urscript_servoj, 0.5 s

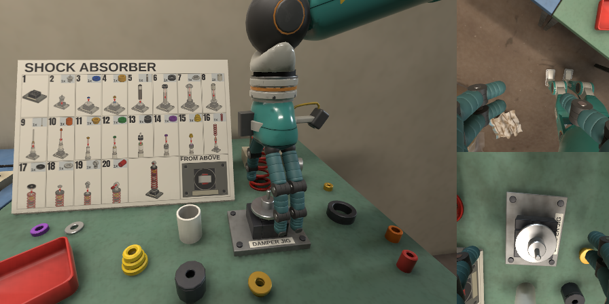R joints 75 80 -78 124 -96 73 85, 362 -274 75, -4 0 -100, -92 39 4, 120, tips 0 -69 146, 12 68 147, -12 68 147. L joints 82 96 -43 129 -65 100 -32, 319 301 311, 0 0 -100, 0 -100 0, 60, tips 0 39 145, 12 -38 146, -12 -38 146. Torso joints 471. Base. Head -38 25. Camera 181 -56 274, 72 -56 -42, -61 -79 0
servoj([1.3086, 1.3904, -1.3639, 2.1574, -1.6772, 1.2722, 1.4751]) # right
rq_move(12) # right
set_thumb([0.000, -0.069, 0.146]) # right
set_index([0.012, 0.068, 0.147]) # right
set_middle([-0.012, 0.068, 0.147]) # right
servoj([1.4257, 1.6772, -0.7489, 2.2498, -1.1288, 1.7444, -0.5593]) # left
rq_move(135) # left
set_thumb([0.000, 0.039, 0.145]) # left
set_index([0.012, -0.038, 0.146]) # left
set_middle([-0.012, -0.038, 0.146]) # left
set_torso([0.471])
set_base([0.000, 0.000, 0.0000])
set_head([-0.6581, 0.4311])

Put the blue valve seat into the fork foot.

servoj([1.4227, 1.3510, -1.3416, 2.2076, -1.6003, 1.3547, 1.4314]) # right
rq_move(83) # right
set_thumb([0.000, -0.054, 0.146]) # right
set_index([0.012, 0.046, 0.147]) # right
set_middle([-0.012, 0.044, 0.146]) # right
servoj([1.4257, 1.6767, -0.7491, 2.2483, -1.1293, 1.7448, -0.5605]) # left
rq_move(134) # left
